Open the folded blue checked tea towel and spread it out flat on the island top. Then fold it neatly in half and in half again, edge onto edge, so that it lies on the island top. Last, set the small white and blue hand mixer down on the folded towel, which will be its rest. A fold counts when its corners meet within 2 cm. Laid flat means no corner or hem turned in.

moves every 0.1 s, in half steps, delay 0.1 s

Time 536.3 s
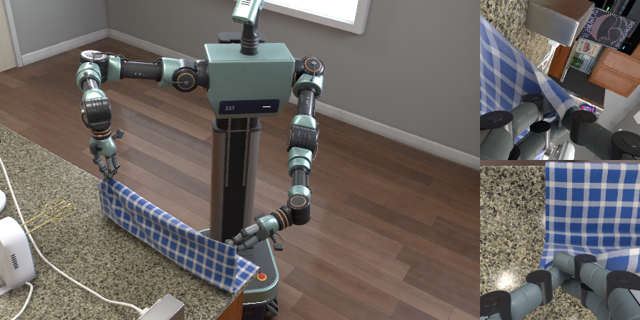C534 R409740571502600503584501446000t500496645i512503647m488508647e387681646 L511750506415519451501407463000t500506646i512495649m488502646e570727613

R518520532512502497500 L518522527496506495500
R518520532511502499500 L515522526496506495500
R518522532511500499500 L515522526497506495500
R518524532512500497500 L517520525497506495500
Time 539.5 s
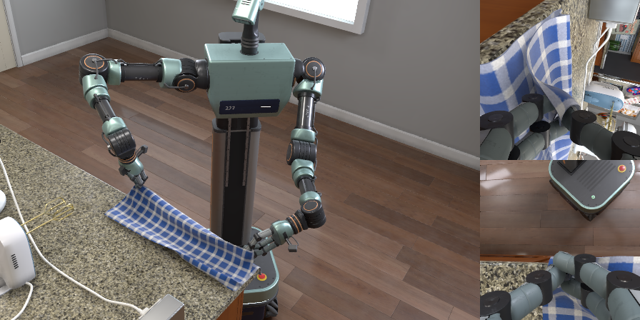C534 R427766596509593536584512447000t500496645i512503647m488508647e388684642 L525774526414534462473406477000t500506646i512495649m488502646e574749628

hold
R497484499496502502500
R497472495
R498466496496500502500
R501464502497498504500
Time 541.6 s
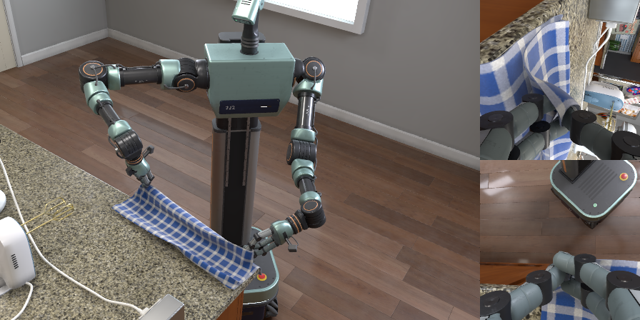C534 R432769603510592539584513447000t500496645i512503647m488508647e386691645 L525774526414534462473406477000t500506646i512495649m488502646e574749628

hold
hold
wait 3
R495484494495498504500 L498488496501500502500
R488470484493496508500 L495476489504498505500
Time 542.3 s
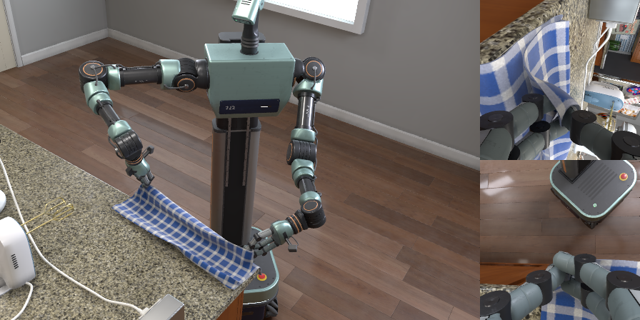C534 R432769603510592539584513447000t500496645i512503647m488508647e386691645 L525774526414534462473406477000t500506646i512495649m488502646e574749628

R483460479493496508500 L493464486503498507500
R482458477494498505500 L491460486503498507500
R479456475493500503500 L487456486503498507500
R476454474492500502500 L487452486503498507500
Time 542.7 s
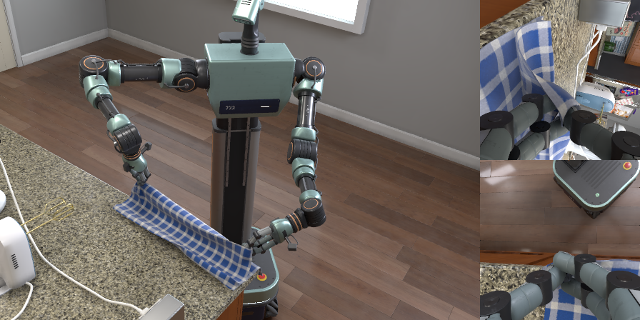C534 R428762597504594534584515449000t500496645i512503647m488508647e387685644 L523767523413531462478406474000t500506646i512495649m488502646e574746625

R476456474492500502500 L489452486502498508500
R476456474490498503500 L489452486502496508500
R476454474488498503500 L489452486503496507500
R478458473487498504500 L489452486503498507500
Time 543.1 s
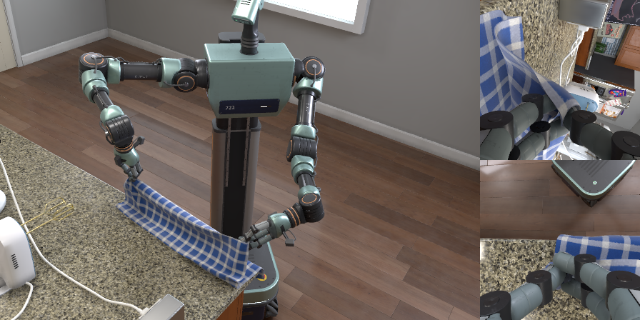C534 R423753590503596528584513448000t500496645i512503647m488508647e387683645 L520757519412527461483406471000t500506646i512495649m488502646e572742622

R475460472487498504500 L486450485503498507500
R475458472487500504500 L488450484501498506500
R477458471486500503500 L488450484501496506500
R477458471483498502500 L489450486503496505500
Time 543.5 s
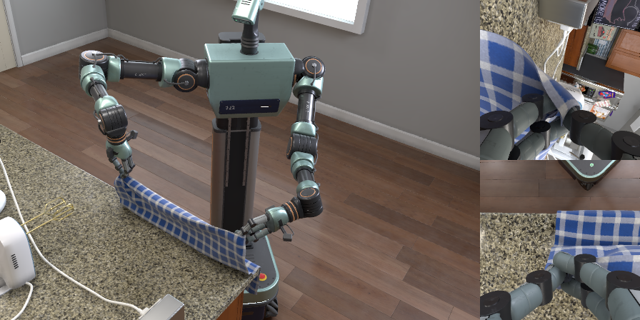C534 R418745583500598519585510448000t500496645i512503647m488508647e387680646 L517747515412524460489406469000t500506646i512495649m488502646e571736618

R477460471483498502500 L489452486503496505500
R476462469483498502500 L489454487503496505500
R474462470482498500500 L489456487503496505500
R475462468482498500500 L491456486503496505500
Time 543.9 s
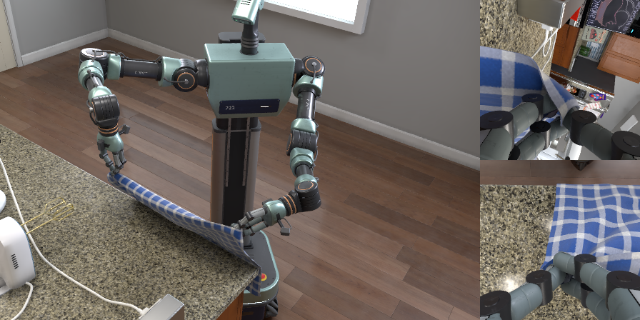C534 R412736575499600507585504448000t500496645i512503647m488508647e387678647 L514738511412521458493406467000t500506646i512495649m488502646e570731615

R475466468481496498500 L490460489503498505500
R474464470479496499500 L491460491503498505500
R474464468479496499500 L490460489504496505500
R474466468479496499500 L488462490504496505500
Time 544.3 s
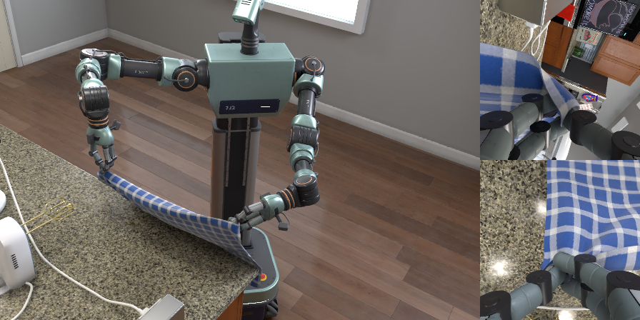C534 R407729567501600493586496450000t500496645i512503647m488508647e387681648 L511729507412519456498407464000t500506646i512495649m488502646e570724612

R474466468479496497500 L492464493504498505500
R475468468479496497500 L494466492503498505500
R478474473483496497500 L495472494502498504500
R485482483487498500500 L497480499
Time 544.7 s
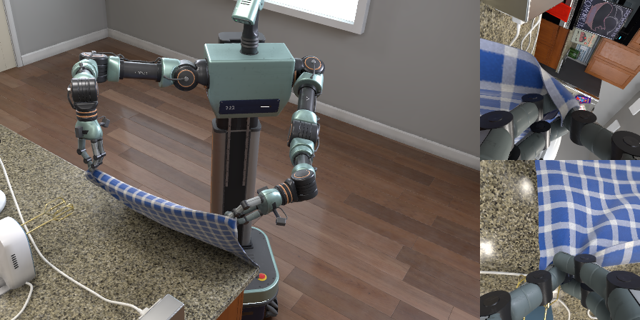C534 R401722558503597478588487454000t500496645i512502647m488508647e386681648 L509722504412517455501408461000t500506646i512495649m488502646e569717610

R492488493491500500500 L499488503
L500494504500498500500
hold
hold
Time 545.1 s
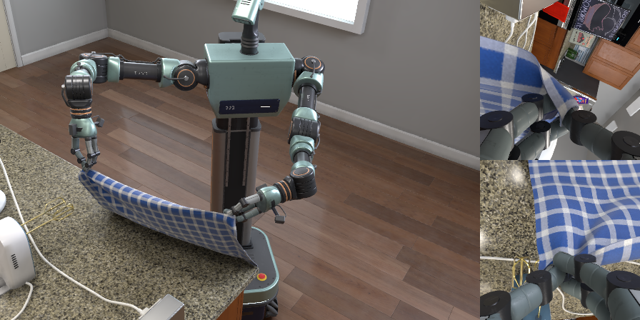C534 R398720555504596472588483456000t500496645i512502647m488508647e386683648 L508719503413517455502408461000t500506646i512495649m488502646e569715609

hold
hold
R503498507 L503498507
hold
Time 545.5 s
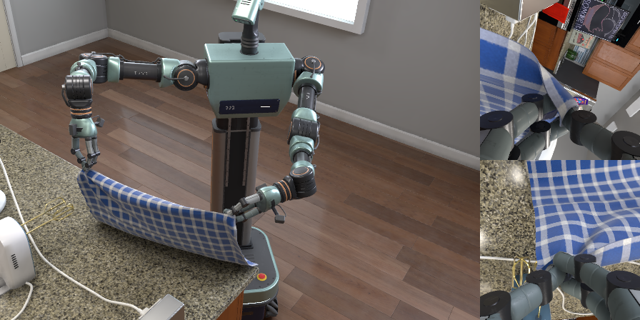C534 R398720555504596472588483456000t500496645i512502647m488508647e386683648 L508719503413517454502408461000t500506646i512495649m488502646e569716609

hold
hold
hold
hold
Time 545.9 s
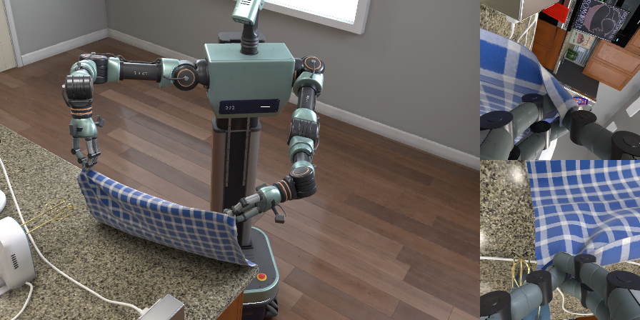C534 R398720555504596472588483456000t500496645i512502647m488508647e386683648 L508719504413517454502408461000t500506646i512495649m488502646e569716610

hold
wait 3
R503504501497498499500 L505508502501498502500
R504510494 L507522497501496502500
R505514488496496500500 L508532494503496501500
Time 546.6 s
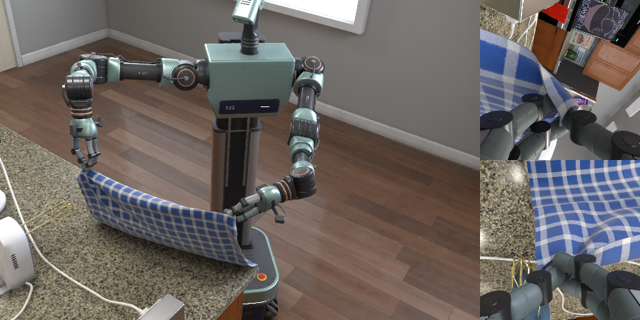C534 R399720554504596471588483456000t500496645i512502647m488508647e386684648 L508720503413517454503408461000t500506646i512495649m488502646e569716610

R507514488 L511534495500494500500
R508516489496496500500 L512536497499492498500
R508516489 L510536497498494496500
R508516489497496499500 L510534497498494496500
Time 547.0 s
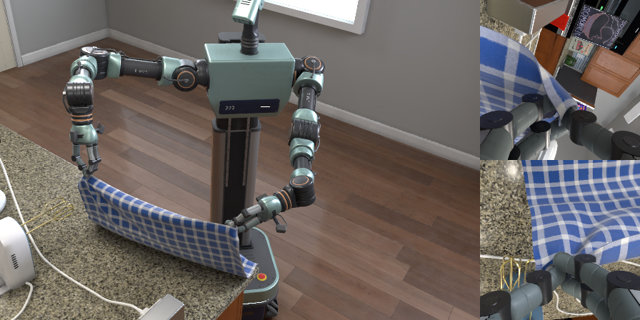C534 R400724551505595469589482459000t500496645i512502647m488508647e387678648 L510728501415517450504408460000t500506646i512495649m488502646e569717610

R505516488 L512534497499492498500
R506516490500498500500 L511538499499492498500
R509516491501498502500 L511536499499492498500
R509516491504498503500 L509536500501492497500
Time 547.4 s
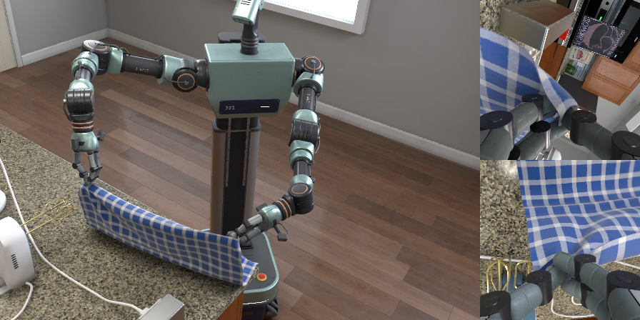C534 R401728547506595469590481460000t500496645i512502647m488508647e390671646 L512737499418519446505408461000t500506646i512495649m488502646e570718610

R508516489506498504500 L509536500500490496500
R509514491507498505500 L509532500498492496500
R508512494507498505500 L507526501499494498500
R505506497 L506512504
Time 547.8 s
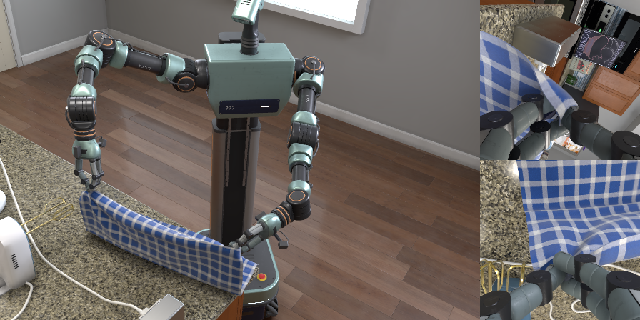C534 R402732545504596473591486461000t500496645i512502647m488508647e396661639 L513745498422521441505408462000t500506646i512495649m488502646e569720611

L503502507500498500500
L502496508
hold
hold
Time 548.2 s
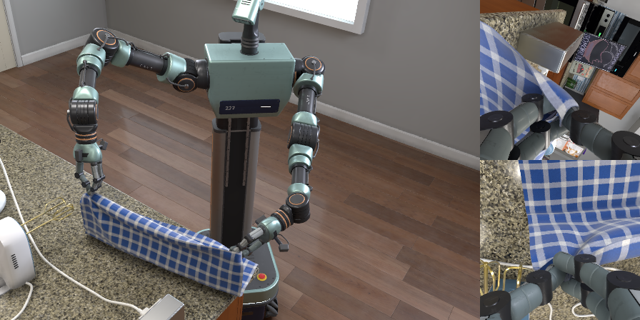C534 R403733544503597474591487461000t500496645i512502647m488508647e398658637 L514747497423521440505408462000t500506646i512495649m488502646e569721611

hold
R504498503
R503496501
hold
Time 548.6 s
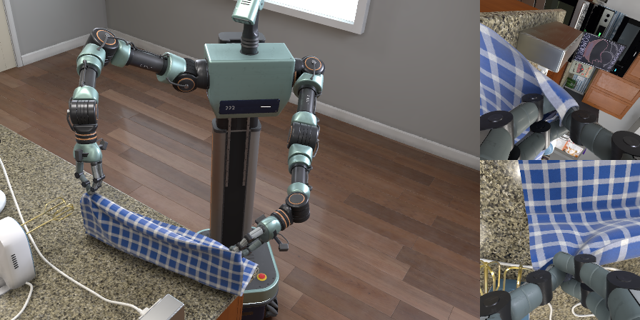C534 R403733544503597474591487461000t500496645i512502647m488508647e398658637 L514747497423521440505408462000t500506646i512495649m488502646e569721611

hold
hold
hold
hold
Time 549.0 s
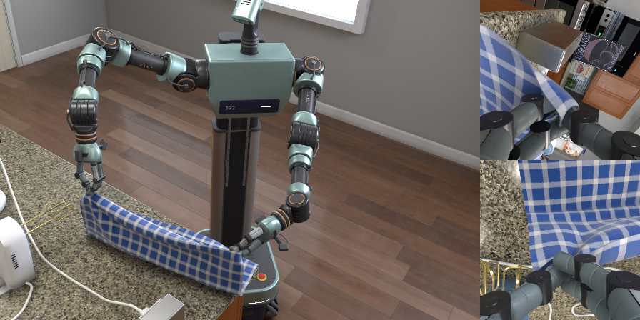C534 R403733543503597474591487461000t500496645i512502647m488508647e398658637 L514747497423521440505408462000t500506646i512495649m488502646e569721611

hold
R506508513504500500500 L509508514499504498500
R512520521509500500500 L516518519498506496500
R514526524513500500500 L519524524498508496500
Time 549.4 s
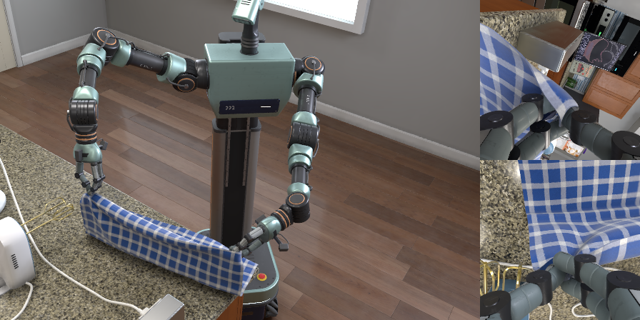C534 R403734544503597476591488461000t500496645i512502647m488508647e398658636 L514748498422521441504408462000t500506646i512495649m488502646e570721611

R515528526514500502500 L518524527496510495500
R516528528513500500500 L516522528496510495500
R515528531515498499500 L514522529498510496500
R512528530515498499500 L514522529498510496500
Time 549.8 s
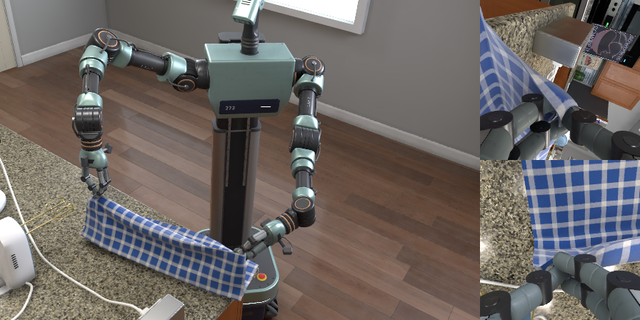C534 R406741549502599485591492460000t500496645i512502647m488508647e399658634 L517754502419522445499407464000t500506646i512495649m488502646e572727613

R512528530513500500500 L514520529496508495500
R512528530513500500500 L513520527497508495500
R512528530513500500500 L511520528497510495500
R512528530513500498500 L511518528496510495500
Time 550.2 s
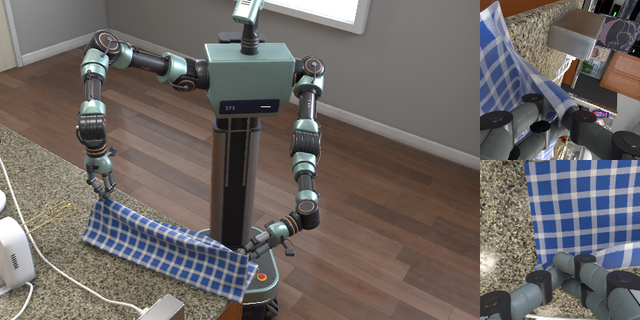C534 R408747555503600496592496460000t500496645i512502647m488508647e400659631 L520759507417525450493406465000t500506646i512495649m488502646e573732615

R514528529513500498500 L513520527496508495500
R512528530513500498500 L512518525495508494500
R511528528513500498500 L510518524497508493500
R512530530514500497500 L510518524497506493500
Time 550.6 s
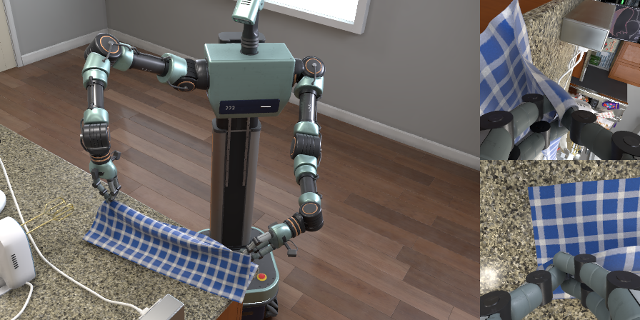C534 R411754561504600506592499460000t500496645i512502647m488508647e401660629 L522764512415527455487406469000t500506646i512495649m488502646e575736618

R511530528513500498500 L510516526495506494500
R511528528512500497500 L510518526495506494500
R512528530512500497500 L510516524497506493500
R512528530512500497500 L510514524497504493500
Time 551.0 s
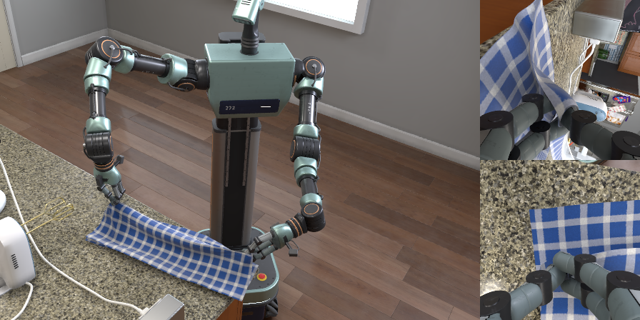C534 R413761566506599516592501460000t500496645i512502647m488508647e403661625 L524769517414530458480406473000t500506646i512495649m488502646e575741621

R513528527512500497500 L510514524497504493500
R512526525511500495500 L510514522497502493500
R509522522509500496500 L508510516497502493500
R505512515 L504506513
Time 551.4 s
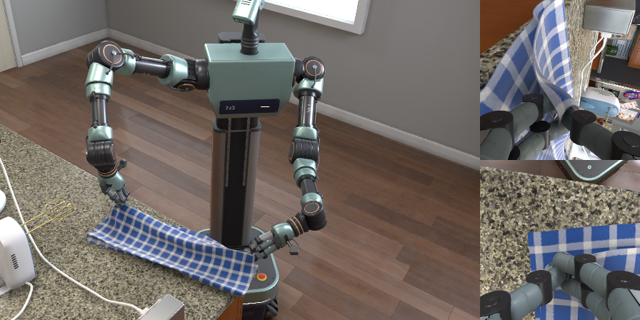C534 R415768572509597524592502460000t500496645i512502647m488508647e404663622 L526772521415534460474406476000t500506646i512495649m488502646e575745625

hold
L502498504
hold
hold
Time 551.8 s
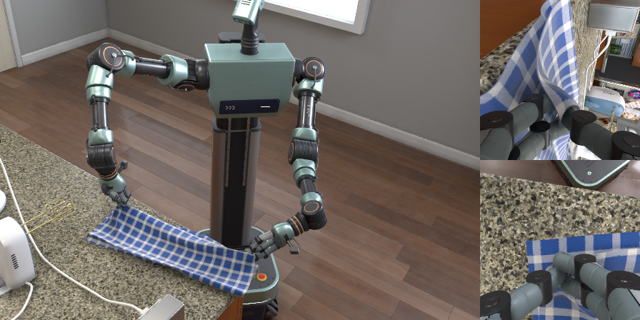C534 R416770573510596526592502460000t500496645i512502647m488508647e405664621 L526774522415535460472407477000t500506646i512495649m488502646e575747626

hold
hold
R504506509502500499500 L504500509499500498500
R505514515504500498500 L508504512
R505518520504500498500 L508506516499502498500
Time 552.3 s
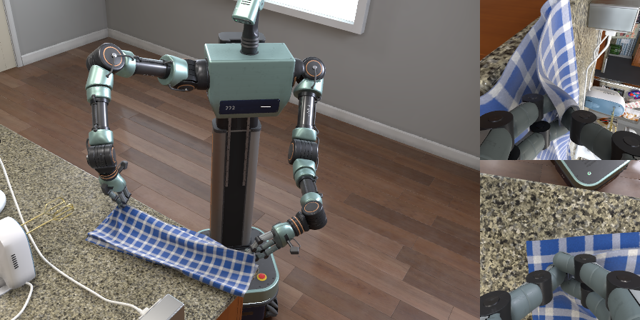C534 R416770574510596527592501460000t500496645i512502647m488508647e405664620 L526774523416535460472407477000t500506646i512495649m488502646e575747626

R505518520505502497500 L509504518499502498500
R505518520505502497500 L507506519498502496500
R505518520504500500500 L506508517498504496500
R504518518504500500500 L507506514498504496500
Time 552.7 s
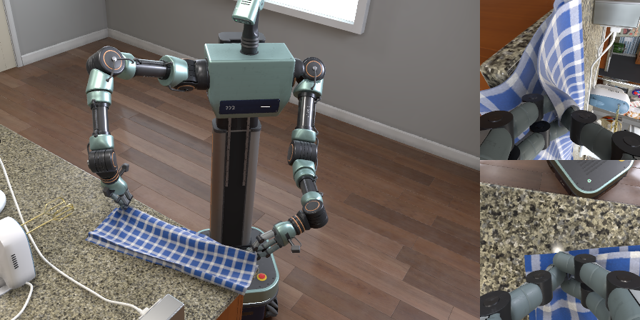C534 R417775577512595530591501460000t500496645i512502647m488508647e405666619 L528776526416537461470407478000t500506646i512495649m488502646e575750629

R503518516505500497500 L508506516497502495500
R503518516 L505508515497502495500
R503516514504500498500 L503506514497502495500
R503510510 L503502510498502496500
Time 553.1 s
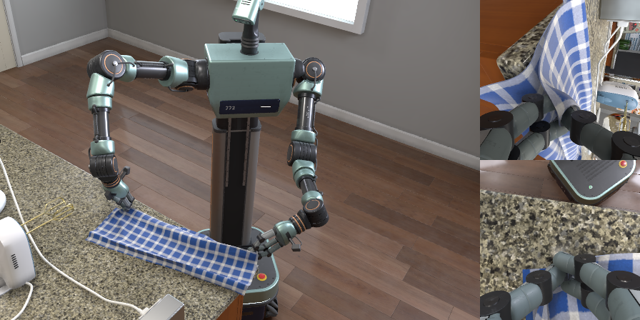C534 R418779580513593533592502460000t500496645i512502647m488508647e405668617 L529778528416539462466408480000t500506646i512495649m488502646e575752631

R503502505
R502498504
Rt500508497i500494498m500492497
Rt500506497i500495498m500493497
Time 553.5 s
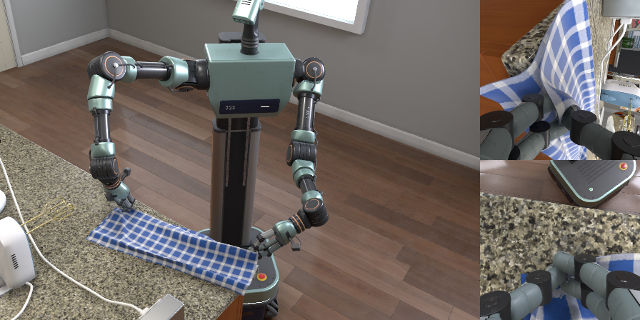C534 R418781581514593534592502460000t500496645i512502647m488507647e406669616 L529779529417540462464409481000t500506646i512495649m488502646e574752631

Rm500493498
L501496502
L500496500
Rt500507497m500493497 L500498500
Rt500509496i500494497m500492496
Rt500510496i500493497m500491496
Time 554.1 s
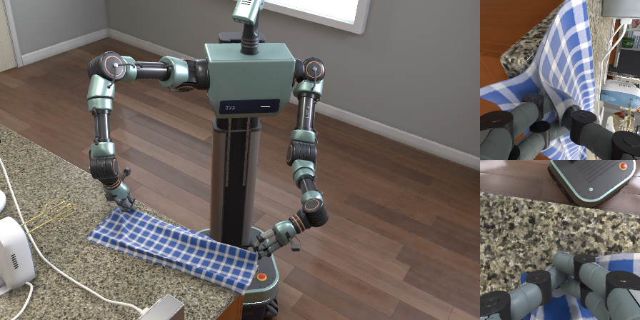C534 R418781581514593534591502460000t500496645i512502647m488507647e406669617 L529779529417540462464409480000t500506646i512495649m488502646e574752631

Rt500508496i500494497m500492496
R501492497498500501500t500506497i500496498m500493497 L501494497501498502500
R499482485495500503500 L498490487502496504500
R497472475493498503500 L495484480502494504500
R495466471491498504500 L492480479503494505500
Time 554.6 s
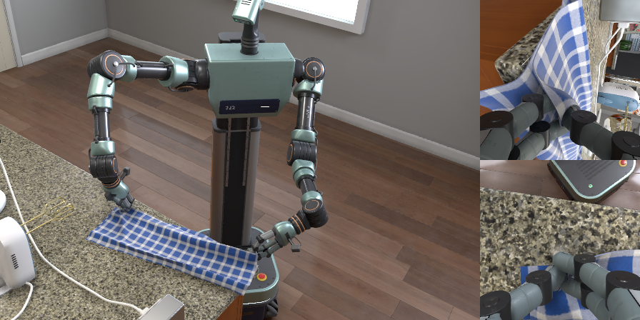C534 R417779579512594532592502460000t500496645i512502647m488507647e406668617 L528777527417539461466408479000t500506646i512495649m488502646e574751630

R494462470491500504500 L492478479501494506500
R492460470491500504500 L492476479501492506500
R490460471491500504500 L491476478502492508500
R490460474491498504500 L491476478502492508500
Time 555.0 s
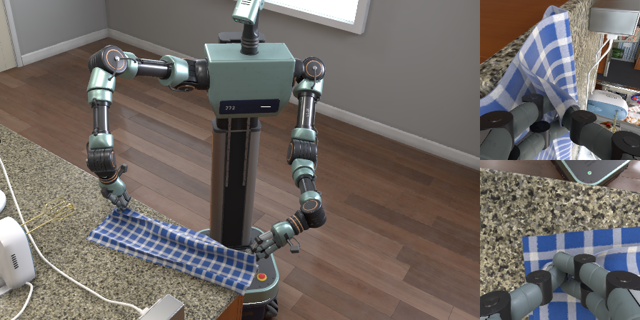C534 R416771571509596526592502460000t500496645i512502647m488507647e407664618 L526773522417536457472407476000t500506646i512495649m488502646e574748627

R490460474491498504500 L490476480501492506500
R490460474491500504500 L491476482501494506500
R488460475491500504500 L491476482501494506500
R489460477489500505500 L493476481501492506500
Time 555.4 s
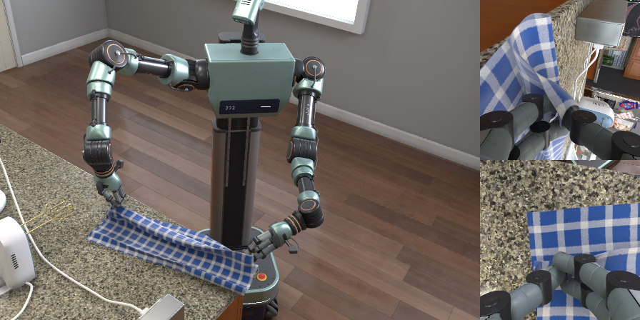C534 R413763565506598520592502461000t500496645i512502647m488507647e407661619 L524768516418533454478406474000t500506646i512495649m488502646e573744624

R490460476489500505500 L493474481502492508500
R491460478489500505500 L493472481502492508500
R493462481488500503500 L493474481501494506500
R494468487490500503500 L494480487500496504500
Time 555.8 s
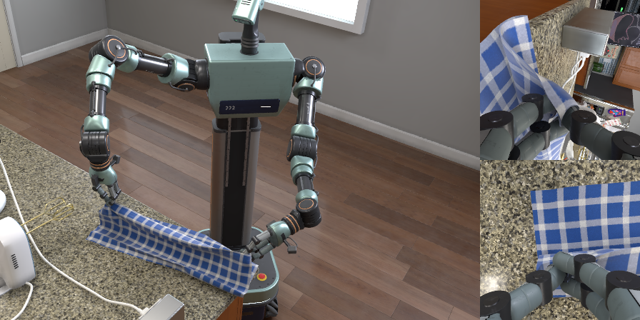C534 R410755559503599512592502461000t500496645i512502647m488507647e408658621 L522763511419529450484405471000t500506646i512495649m488502646e572741621

R501488502496500502500 L498492501501500502500
R510510522504500500500 L506510517502506499500
R514526533510500497500 L513522527501510497500
R515532535513500496500 L514526529500510496500
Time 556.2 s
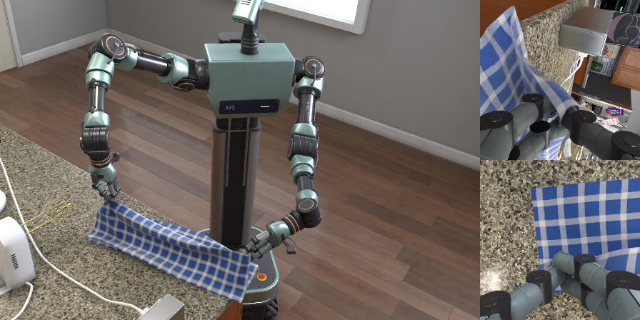C534 R411755560502599511592502461000t500496645i512502647m488507647e406657624 L522764512417529452484406471000t500506646i512495649m488502646e573739620

R515532535513500494500 L513524527497508495500
R514532533511500495500 L512522525497508493500
R513536531509500496500 L510520526497506493500
R512536530509500496500 L510518526497506493500
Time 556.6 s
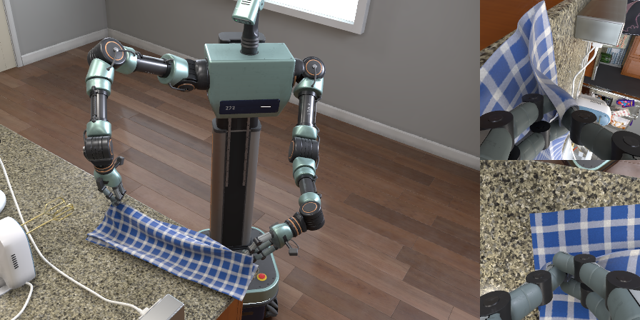C534 R414762567506598520592502461000t500496645i512502647m488507647e406660622 L524769517416532456478406473000t500506646i512495649m488502646e574742622

R511534528509500496500 L510518524497506493500
R510530524507502497500 L509514518497506495500
R507520519505502497500 L506510513
L504504509499502498500
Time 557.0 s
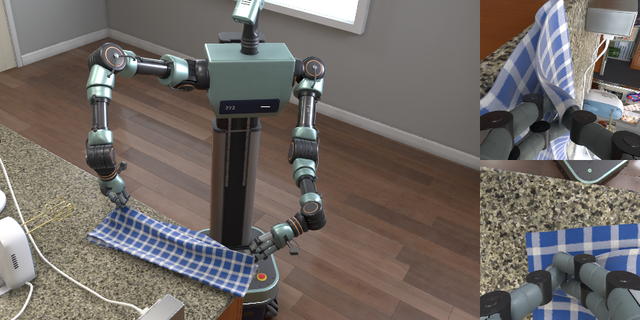C534 R416770572509596526592502460000t500496645i512502647m488507647e406663619 L526774521416535459473407476000t500506646i512495649m488502646e574745625

hold
R502496504
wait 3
Lt500488494i500514494m500506497
Lt500496497i500505496m500497499
